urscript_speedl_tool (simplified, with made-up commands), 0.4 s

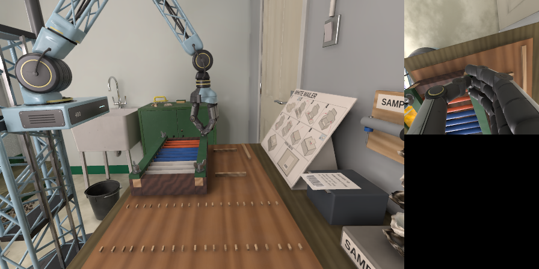R 3 219 883, 0 100 1, 94 1 -34, 0, tips 0 -12 175, 30 -5 172, 0 9 179, -30 6 177. Camera 322, -1 27 96, 100 5 0

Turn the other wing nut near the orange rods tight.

speedl(in_tool([-0.011, 0.023, 0.000, 0.00, 0.00, 1.82]), a=5)
rq_move(255)
set_thumb([0.000, 0.000, 0.000])
set_index([0.000, 0.000, 0.000])
set_middle([0.000, 0.000, 0.000])
set_ring([0.000, 0.000, 0.000])
